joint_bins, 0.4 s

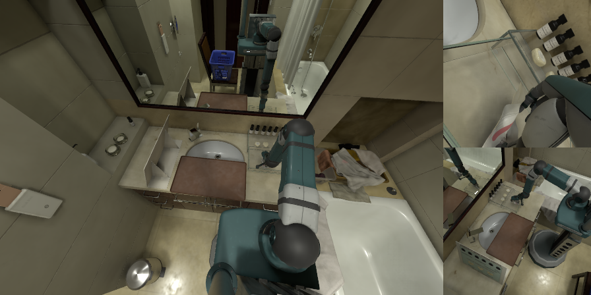R joints 6 74 99 -32 -21, 592 -58 805, 5 -22 -97, 98 18 1, 36, tips 15 12 124, 14 82 126, 6 43 74. Torso joints 815. Base. Head 8 55. Camera 10 183 1756, 57 8 -82, 14 -99 0

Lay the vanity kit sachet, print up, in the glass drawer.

128 128 127 128 128 125 128 125 128 129 131 127 128 128 128 128 128 128 128 128 128
